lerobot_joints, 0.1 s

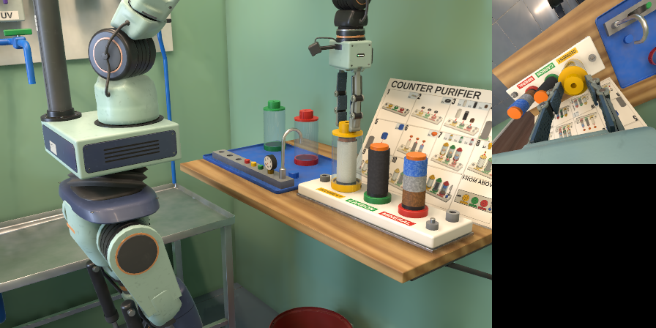R joints 56 37 44 99 -30 57 -166, 486 -207 206, -1 0 -100, 27 96 -1, 52. Torso joints 428. Base. Camera -385 -1095 479, 52 80 -29, 83 -56 -3
{"j1.pos": 56.1, "j2.pos": 36.9, "j3.pos": 43.5, "j4.pos": 99.0, "j5.pos": -30.2, "j6.pos": 56.7, "j7.pos": -165.6, "grip.pos": 37, "t1.pos": 428.2, "forward.pos": 0.0, "left.pos": 0.0, "turn_left.pos": 0.0}

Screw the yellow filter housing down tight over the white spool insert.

{"j1.pos": 58.1, "j2.pos": 37.9, "j3.pos": 46.2, "j4.pos": 99.3, "j5.pos": -31.9, "j6.pos": 57.1, "j7.pos": -170.2, "grip.pos": 37, "t1.pos": 428.8, "forward.pos": 0.0, "left.pos": 0.0, "turn_left.pos": 0.0}
